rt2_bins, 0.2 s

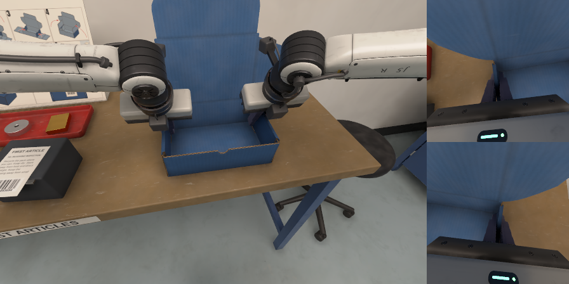R 557 -168 26, 50 1 -86, 7 -100 2, 9. L 544 72 26, 50 4 -87, 4 -100 -3, 9. Base. Head -6 46. Camera 149 -8 374, 69 -7 -72, -10 -99 0

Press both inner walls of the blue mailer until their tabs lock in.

0 128 128 130 128 128 128 255 127 130 131 131 115 127 215 128 128 128 128 128
